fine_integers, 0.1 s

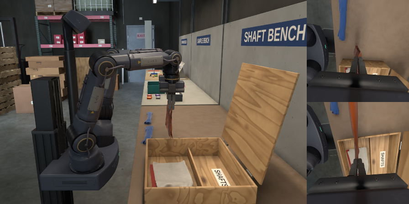R 460 -95 1091, 0 0 -100, 100 -1 0, 2. L 461 122 1091, 0 0 -100, 100 0 0, 2. Base. Camera 387 -1177 1374, -1 97 -23, 100 1 -1
46010,-9477,109115,-22327,-22040,-14,237,46076,12152,109125,22168,22231,28,232,0,0,0

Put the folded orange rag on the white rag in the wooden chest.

46005,-9722,109109,-22335,-22039,-23,0,46062,11904,109167,22176,22225,47,0,-1060,-5829,-16
